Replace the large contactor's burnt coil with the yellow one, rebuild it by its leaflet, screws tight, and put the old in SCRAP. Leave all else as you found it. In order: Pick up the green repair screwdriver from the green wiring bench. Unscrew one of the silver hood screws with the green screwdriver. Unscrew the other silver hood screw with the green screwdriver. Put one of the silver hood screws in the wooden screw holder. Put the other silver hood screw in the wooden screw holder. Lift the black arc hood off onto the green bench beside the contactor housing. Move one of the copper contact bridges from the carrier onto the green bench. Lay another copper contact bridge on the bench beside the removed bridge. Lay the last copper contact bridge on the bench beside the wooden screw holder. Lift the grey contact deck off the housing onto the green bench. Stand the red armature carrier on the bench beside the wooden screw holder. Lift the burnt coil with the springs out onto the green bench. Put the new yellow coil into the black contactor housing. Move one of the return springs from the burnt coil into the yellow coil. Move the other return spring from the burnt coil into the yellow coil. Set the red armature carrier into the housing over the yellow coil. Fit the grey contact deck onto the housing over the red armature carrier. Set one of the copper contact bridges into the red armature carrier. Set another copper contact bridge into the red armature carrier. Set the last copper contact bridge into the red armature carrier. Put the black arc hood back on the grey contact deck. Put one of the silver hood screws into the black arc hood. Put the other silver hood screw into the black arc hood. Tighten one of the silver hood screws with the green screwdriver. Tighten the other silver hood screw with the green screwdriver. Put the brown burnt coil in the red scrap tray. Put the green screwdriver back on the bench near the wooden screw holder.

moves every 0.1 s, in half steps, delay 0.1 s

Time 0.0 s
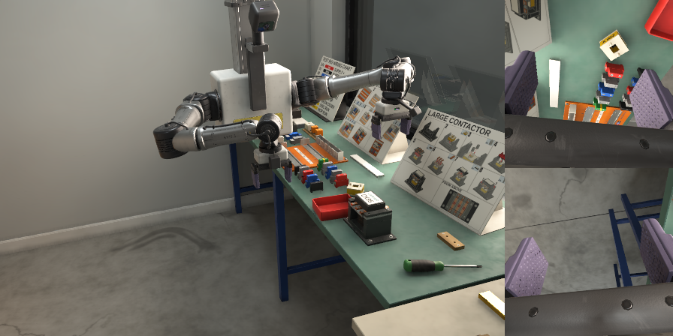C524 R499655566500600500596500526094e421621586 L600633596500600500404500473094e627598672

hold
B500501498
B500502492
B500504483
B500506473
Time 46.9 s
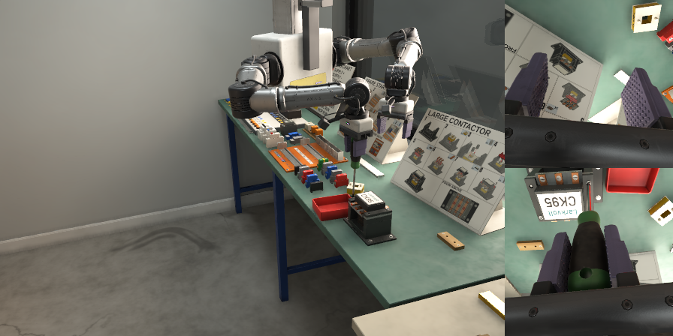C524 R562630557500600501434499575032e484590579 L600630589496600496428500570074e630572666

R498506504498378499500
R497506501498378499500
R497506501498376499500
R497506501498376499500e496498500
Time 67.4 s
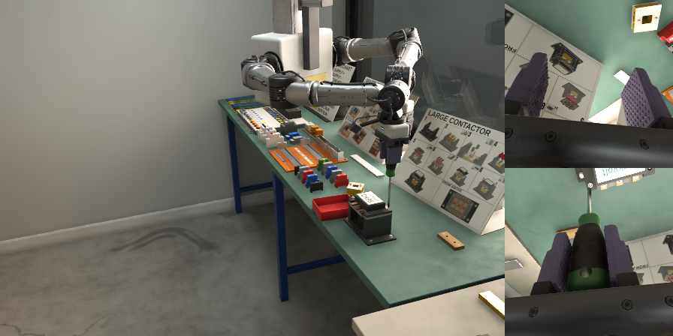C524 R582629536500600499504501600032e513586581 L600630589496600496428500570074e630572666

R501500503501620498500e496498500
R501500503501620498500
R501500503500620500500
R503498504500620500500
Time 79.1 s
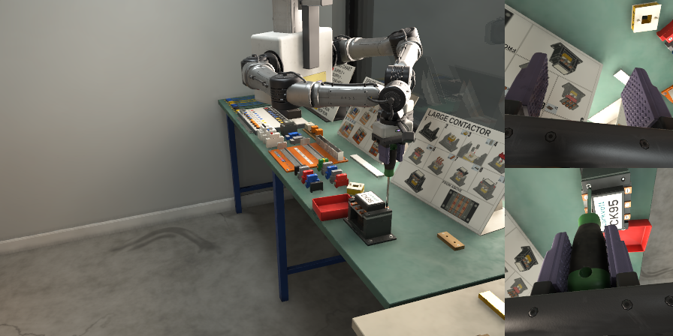C524 R582629536500600500400500503032e515586582 L600630588496600496428500570074e630571666

R496502500500620500500e496496500
R497500501500620500500
R496496500500622500500
R497496501500622500500
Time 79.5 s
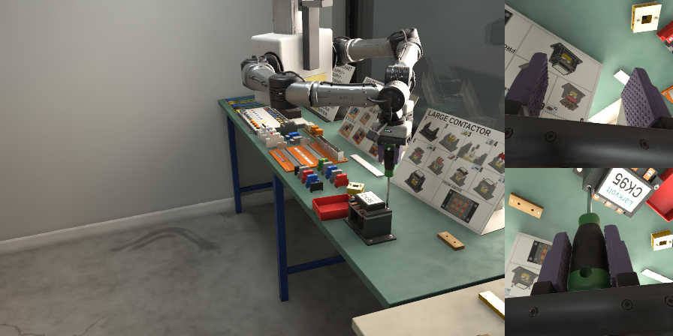C524 R582629536500600500432500573032e514586581 L600630589496600496428500570074e630572666

R496500503500620500500e495498497
R498502504500620500500
R501500503500620500500
R500502504500620500500e501498498
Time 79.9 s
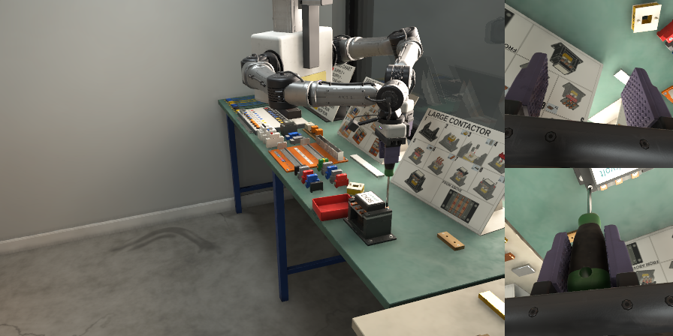C524 R581629537500600500525500597032e513586581 L600630589496600496428500570074e630572666

R502498505500620500500
R501498503500622500500
R502500501500622500500e499496502
R504500502500620500500
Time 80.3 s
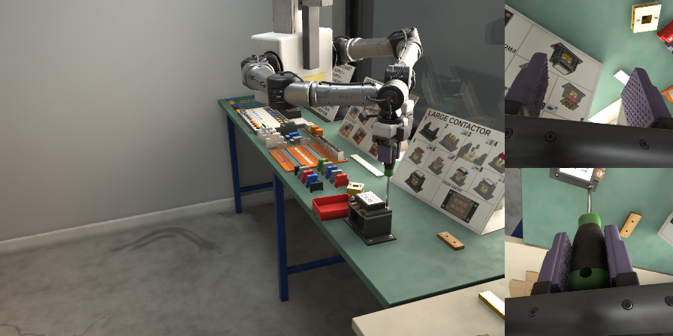C524 R581629537500600500592500540032e513585581 L600630589496600496428500570074e630572666

R504498502498620499500
R504498502498620499500
R504500502501620498500e500498500
R503500499501622498500
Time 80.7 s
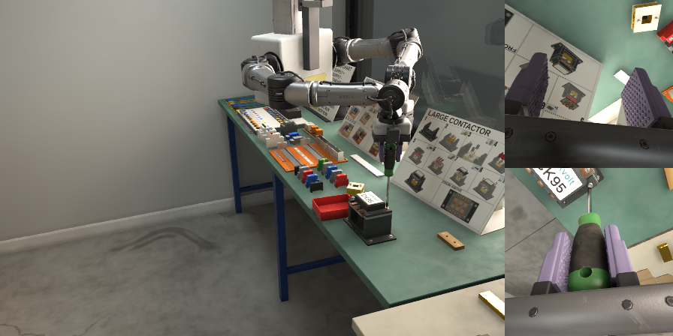C524 R582629538500600500589500454032e513585581 L600630589496600496428500570074e630572666

R504500497500622500500
R504502497500620500500e509498500
R503502499500612500500
R501508498500572500500
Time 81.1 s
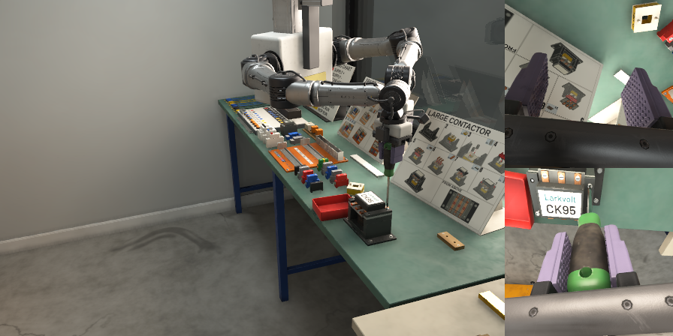C524 R583629537500600500525500403032e514585581 L600630589496600496428500570074e630572666

R498516499500518500500
R497512501500454500500
R496508503500406500500
R496506503500382500500e496498500
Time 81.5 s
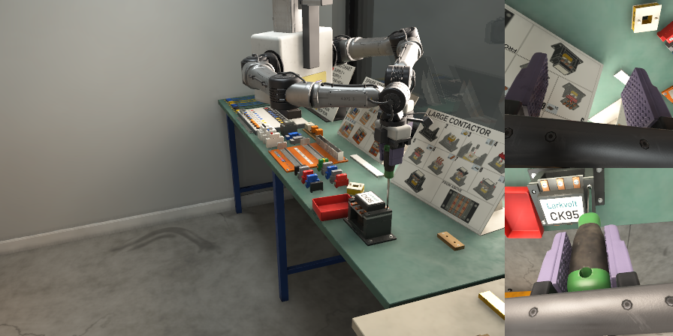C524 R583630537500600500553500415032e514586581 L600630589496600496428500570074e630572666

R496506503500378500500
R496506503499378502500
R495506502499376502500
R496506500500376500500e499500497
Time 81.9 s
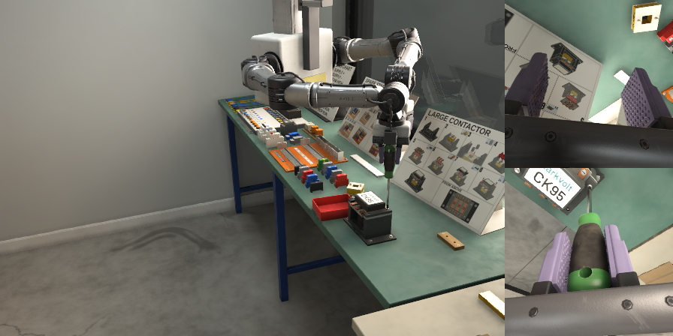C524 R582630538500600500599500489032e513586581 L600630589496600496428500570074e630572666

R494506499500378500500
R496506498499378502500
R496506498499378502500
R497506496499378502500e502500501
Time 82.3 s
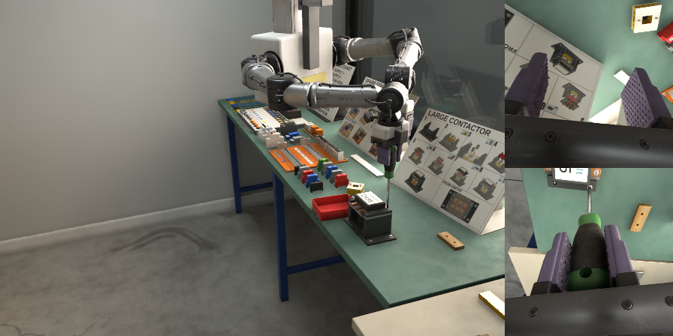C524 R581630537500600500563500578032e512587581 L600630589496600496428500570074e630572666

R497506496500378500500
R499506497499376502500
R499506497497376501500e502498501
R501506498497378501500
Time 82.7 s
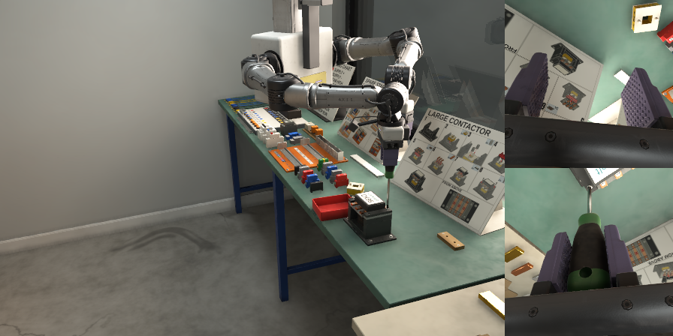C524 R581630536500600500489500599032e513586581 L600630589496600496428500570074e630572666

R501506498499378502500
R503506499499378502500
R501506498500378500500e507500499
R501506498500376500500
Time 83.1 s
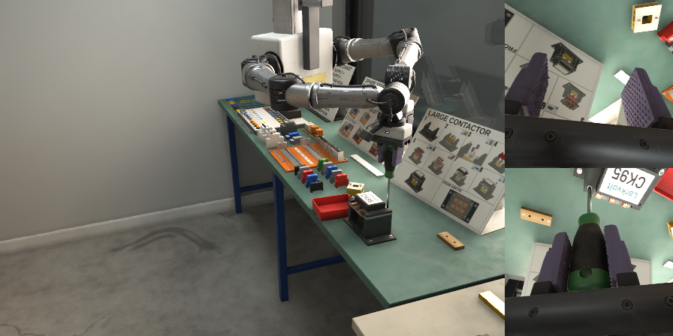C524 R582630536500600500410500544032e514586581 L600630589496600496428500570074e630572666

R502506501500376500500
R504506502497378501500e502500501
R503506504500386500500
R502506501500428500500
